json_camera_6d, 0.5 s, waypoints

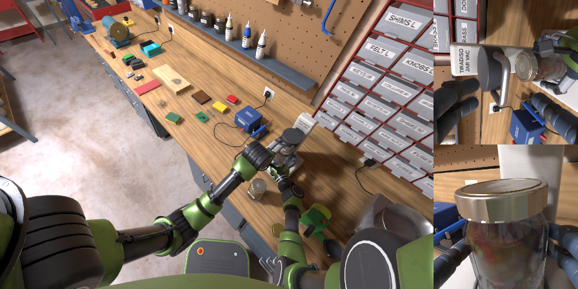R 346 47 931, 35 -70 62, 94 29 -19, 73, tips 0 -44 145, 12 46 146, -12 47 146. L 257 26 751, 68 -27 68, -31 73 60, 58, tips 0 38 146, 12 -37 146, -12 -37 147. Camera 919, 0 -55 -84
{"right": {"position": [0.346, 0.047, 0.931], "rotation": [0.048, -0.651, -0.757, 0.937, 0.293, -0.193], "gripper": 0.073, "thumb": [0.000, -0.044, 0.145], "index": [0.012, 0.046, 0.146], "middle": [-0.012, 0.047, 0.146]}, "left": {"position": [0.257, 0.026, 0.751], "rotation": [0.666, 0.622, -0.411, -0.311, 0.733, 0.605], "gripper": 0.058, "thumb": [0.000, 0.038, 0.146], "index": [0.012, -0.037, 0.146], "middle": [-0.012, -0.037, 0.147]}}

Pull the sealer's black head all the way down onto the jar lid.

{"right": {"position": [0.344, 0.052, 0.920], "rotation": [0.048, -0.652, -0.756, 0.937, 0.293, -0.193], "gripper": 0.097, "thumb": [0.000, -0.057, 0.145], "index": [0.012, 0.056, 0.147], "middle": [-0.012, 0.056, 0.147]}, "left": {"position": [0.277, 0.021, 0.776], "rotation": [0.664, 0.625, -0.411, -0.313, 0.732, 0.606], "gripper": 0.027, "thumb": [0.000, 0.025, 0.146], "index": [0.012, -0.025, 0.147], "middle": [-0.012, -0.025, 0.147]}}
